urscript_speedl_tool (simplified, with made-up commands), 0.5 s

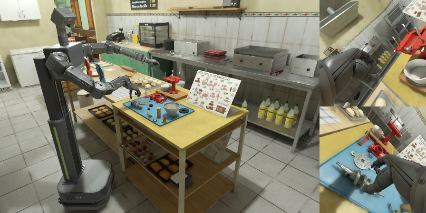R -229 668 1646, 0 100 0, 78 0 63, 58, tips 13 5 105, 20 75 106, 5 75 105, -9 33 56, -18 33 50. L -43 534 2060, 44 89 9, -87 45 -19, 26, tips 12 -20 104, 20 -58 105, 5 -59 105, -9 -34 56, -18 -33 50. Base. Camera 765, -1 42 91, 100 3 0

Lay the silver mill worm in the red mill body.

right: speedl(in_tool([0.000, 0.005, 0.085, 0.00, -0.01, 0.00]), a=5)
right: rq_move(73)
right: set_thumb([0.000, 0.000, 0.000])
right: set_index([0.000, 0.000, 0.000])
right: set_middle([0.000, 0.000, 0.000])
right: set_ring([0.000, 0.000, 0.000])
right: set_little([0.000, 0.000, 0.000])
left: speedl(in_tool([0.000, 0.000, 0.000, 0.00, 0.00, 0.00]), a=5)
left: rq_move(174)
left: set_thumb([0.000, 0.000, 0.000])
left: set_index([0.000, 0.000, 0.000])
left: set_middle([0.000, 0.000, 0.000])
left: set_ring([0.000, 0.000, 0.000])
left: set_little([0.000, 0.000, 0.000])
set_base([0.000, 0.000, 0.000])
